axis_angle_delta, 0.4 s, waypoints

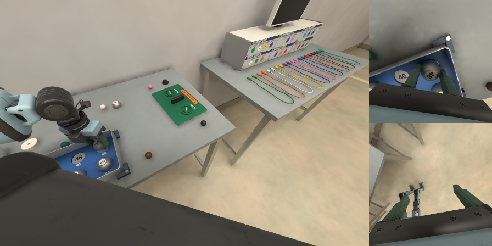R 410 -402 1150, 0 0 -100, 0 -100 0, 110. L 347 406 858, 0 0 -100, 17 -99 0, 47. Base. Camera 194 19 1287, 61 15 -78, 25 -97 0

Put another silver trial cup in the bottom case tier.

right position: 0.0 0.0 0.0
left position: 0.0 0.0 -1.7; rotation: 0.13 -0.99 -0.01 0.3; gripper: 3.7
base: 0.0 0.0 0.0
